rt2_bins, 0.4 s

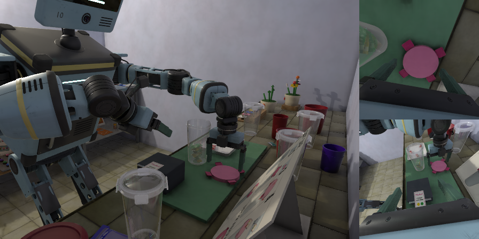R 522 -59 228, 6 81 -58, 100 -7 -1, 94. L 668 167 59, 1 0 -100, 100 -7 1, 110. Base. Camera 898 -572 450, -47 83 -29, 87 50 2

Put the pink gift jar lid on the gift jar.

0 128 128 128 129 128 128 36 130 127 125 127 129 130 0 128 128 128
